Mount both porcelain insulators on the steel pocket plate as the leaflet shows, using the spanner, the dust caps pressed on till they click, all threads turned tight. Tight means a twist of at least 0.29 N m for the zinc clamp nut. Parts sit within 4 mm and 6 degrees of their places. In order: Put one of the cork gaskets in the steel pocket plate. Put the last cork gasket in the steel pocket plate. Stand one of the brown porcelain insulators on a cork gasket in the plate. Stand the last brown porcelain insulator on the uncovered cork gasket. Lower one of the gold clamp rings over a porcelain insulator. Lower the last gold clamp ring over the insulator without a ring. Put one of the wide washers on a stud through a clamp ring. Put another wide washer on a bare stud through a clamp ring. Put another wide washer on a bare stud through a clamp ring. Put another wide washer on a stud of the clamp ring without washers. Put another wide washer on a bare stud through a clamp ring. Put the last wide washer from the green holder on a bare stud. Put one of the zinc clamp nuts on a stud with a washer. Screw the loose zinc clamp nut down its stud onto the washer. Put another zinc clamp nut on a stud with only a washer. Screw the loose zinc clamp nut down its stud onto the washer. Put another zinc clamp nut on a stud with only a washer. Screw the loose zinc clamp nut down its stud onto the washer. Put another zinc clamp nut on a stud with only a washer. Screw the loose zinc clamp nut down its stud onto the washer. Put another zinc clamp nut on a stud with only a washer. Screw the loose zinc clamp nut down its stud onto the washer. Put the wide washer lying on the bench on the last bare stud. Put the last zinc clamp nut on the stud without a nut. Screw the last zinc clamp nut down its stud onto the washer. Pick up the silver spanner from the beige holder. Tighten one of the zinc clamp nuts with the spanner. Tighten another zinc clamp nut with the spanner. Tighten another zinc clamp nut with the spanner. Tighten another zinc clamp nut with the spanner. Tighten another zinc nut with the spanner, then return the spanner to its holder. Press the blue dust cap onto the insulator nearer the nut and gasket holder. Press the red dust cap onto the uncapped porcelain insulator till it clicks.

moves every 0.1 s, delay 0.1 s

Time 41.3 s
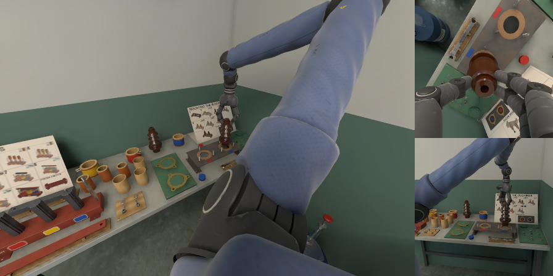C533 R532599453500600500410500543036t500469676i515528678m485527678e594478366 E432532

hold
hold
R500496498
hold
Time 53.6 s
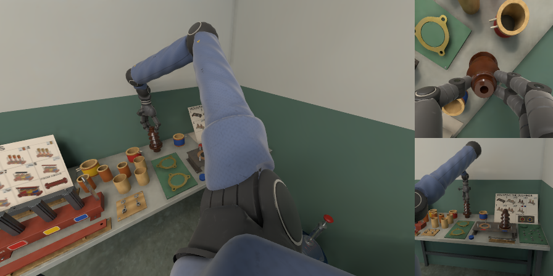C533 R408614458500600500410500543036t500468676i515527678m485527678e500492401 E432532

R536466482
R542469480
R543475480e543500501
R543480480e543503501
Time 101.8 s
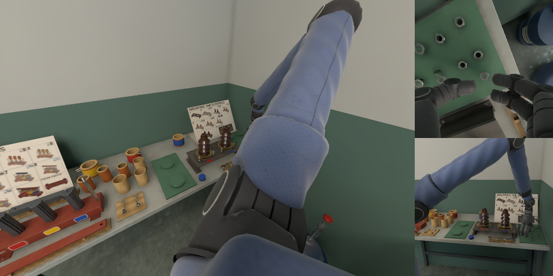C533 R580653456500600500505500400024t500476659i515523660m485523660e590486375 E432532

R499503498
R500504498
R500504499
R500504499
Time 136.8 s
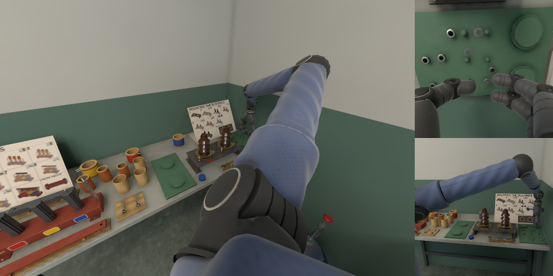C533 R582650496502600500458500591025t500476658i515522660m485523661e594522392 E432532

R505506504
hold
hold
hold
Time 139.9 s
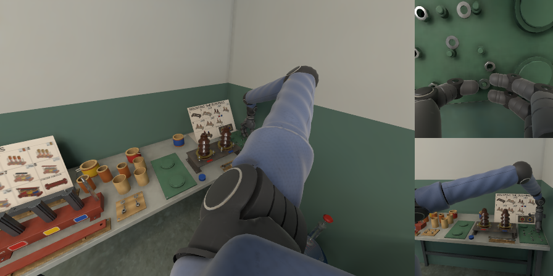C533 R584660499503600502461499592014t500481658i515517660m485517660e593527394 E432532

Rt500503500i500495500m500495500
Rt500504500i500495500m500495500
Rt500504500i500495500m500495500
Rt500499500i500495500m500501500
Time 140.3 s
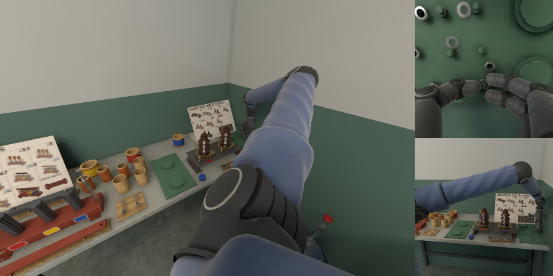C533 R584660499503600502461499592007t500483659i515512660m485513661e593527394 E432532

Ri500494499m500500499
Rt500503498i500499499m500497499
Rm500497499
Ri500501499
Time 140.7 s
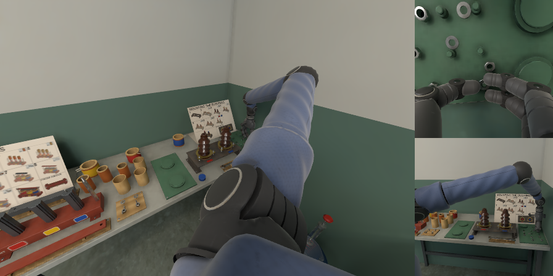C533 R584660499503600502461499592005t500483659i515509660m485513661e593527394 E432532

Rm500496498
hold
hold
hold
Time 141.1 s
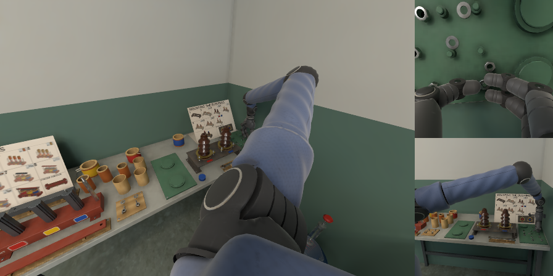C533 R584660499503600502461499592005t500483659i515509659m485513661e593527394 E432532

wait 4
R500494499
R499487498500499500500
R493476493500493500500
R486466487500484500500
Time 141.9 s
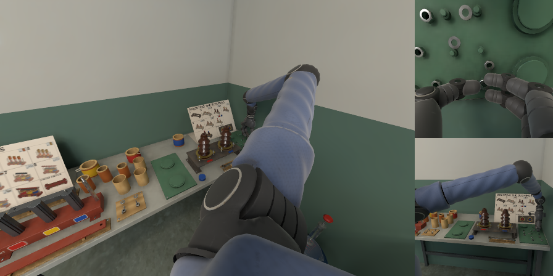C533 R582653497503600502453499588005t500483659i515509659m485513661e593524392 E432532

R478456480500473501500t500503498i500500501m500495497
R470451474499464501500t500504498
R467449471499460501500m500494497
R467451472498461501500
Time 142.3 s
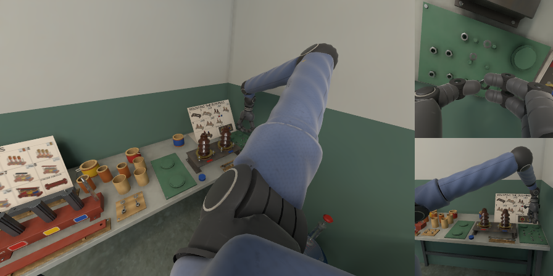C533 R571635488501600503418499558005t500483659i515509660m485513661e596505383 E432532

R466450472498460500500
R466451472498460500500
R465452471498460501500
R464455469498459501500
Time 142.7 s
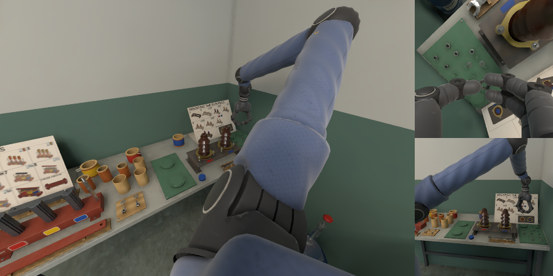C533 R554611474500600502400500492005t500483659i515509660m485513661e591485374 E432532

R461465463498458500500
R457477457499458500500
R456489454499458500500
R456497453499459501500
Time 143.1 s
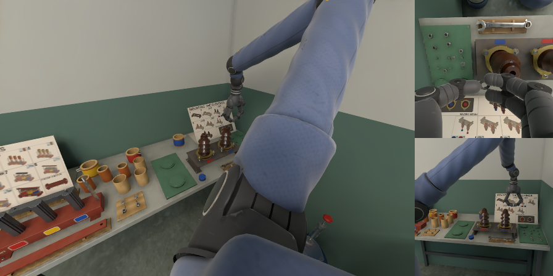C533 R539603458501600501420502440005t500483659i515509660m485513661e585469364 E432532

R455502452498459501500
R457508453498459501500e502502501
R462523459499457501500e506514512
R469540467499456501500e497516520
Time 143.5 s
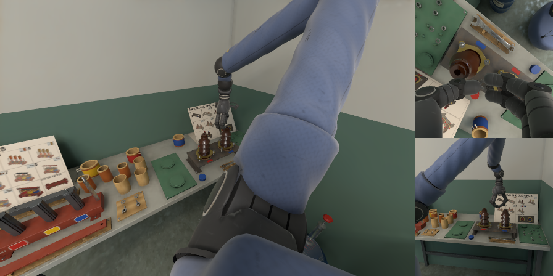C532 R519610437501600501481501402005t500483659i515509660m485513661e585468363 E432532

R477551475499458501500
R482553480500462501500
R487541485500471501500
R492527489500481501500
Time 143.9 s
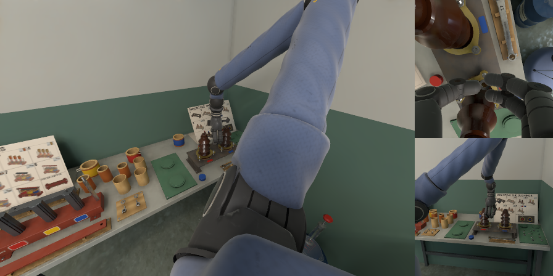C533 R511631429500600500532500405005t500483659i515509660m485513661e579474373 E432532

R497511494501491500500
hold
R500498499500500501500
hold
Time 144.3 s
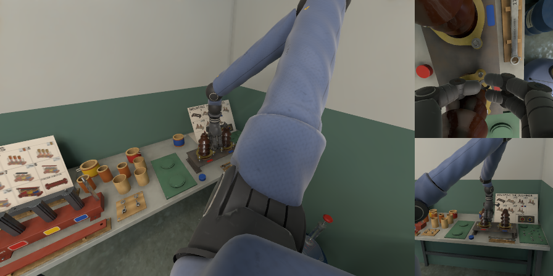C533 R511633429500600500537500407005t500483659i515509660m485513661e579475375 E432532

hold
R501501499
R501503500
R500503501
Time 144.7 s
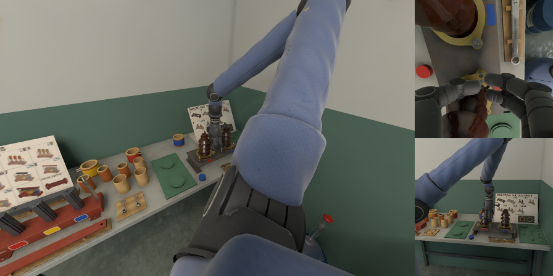C533 R511634429500600500537500407005t500483659i515509660m485513661e579476376 E432532

R500503501
R501503501
R501504501
R500504500
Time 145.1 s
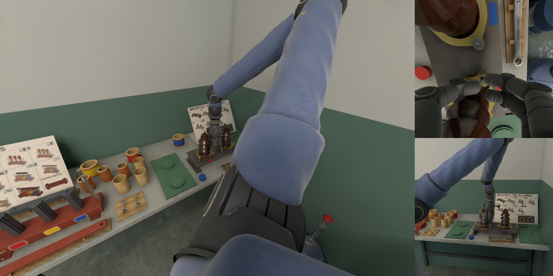C533 R511636430500600500537500407005t500483659i515509660m485513661e578478377 E432532

R500504500
R501503500
R501503500
R501504500
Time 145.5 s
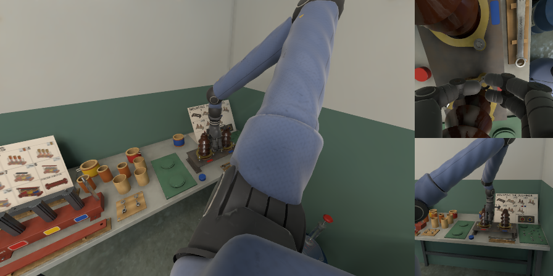C533 R511639430500600500537500407005t500483659i515509660m485513661e578479379 E432532

R501504499
R500504499
R500504499
R501504500
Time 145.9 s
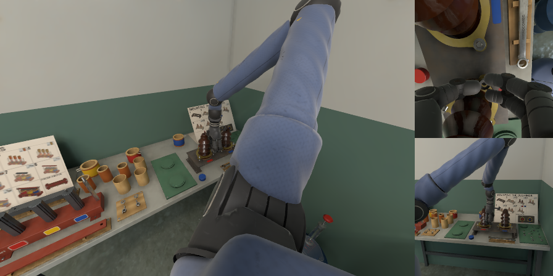C533 R511641431500600500537500407005t500483659i515509660m485513661e578481380 E432532

R501504499
R500504499
R500503499t500503499i500501500m500495497
R500501499
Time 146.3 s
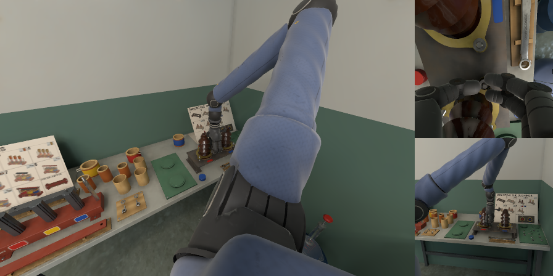C533 R511643431500600500537500407005t500483659i515509660m485513661e578482381 E432532

hold
hold
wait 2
Rt500501499m500498499
Rt500499500m500501500
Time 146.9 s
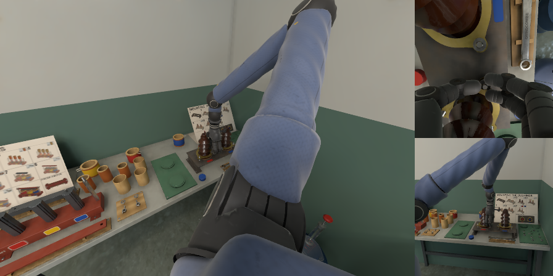C533 R511644431500600500537500407005t500484659i515510660m485513661e578482382 E432532

Rt500498500i500502500m500502500
Rt500496500i500504500m500503500
Rt500495500i500506500m500505500
Rt500494499i500511500m500508499
